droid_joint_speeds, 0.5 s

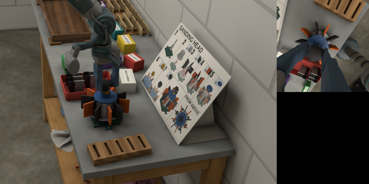R joints 5 43 92 0 44 -105, 631 -51 145, 1 -1 -100, -98 -19 0, 42. Torso joints 281. Camera 291 -1296 993, 30 78 -55, 95 -31 8

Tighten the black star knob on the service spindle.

[-0.07, 0.04, -0.07, -0.01, 0.04, 2.23, 0.64, 0.000]
